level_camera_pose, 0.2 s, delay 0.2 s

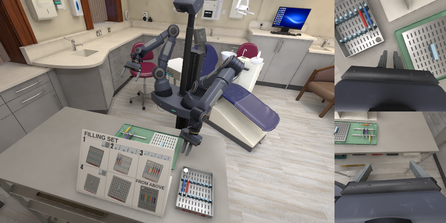R -271 524 1127, -30 64 -71, -95 -15 26, 110. L 132 681 545, -23 91 -34, -74 7 67, 17. Base. Camera 758, 3 60 80, 100 -5 0
R432631532470564429405485526110 L533670386477591466426507567017 B500500500

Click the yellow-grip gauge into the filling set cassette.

L522670402470592477460510591017
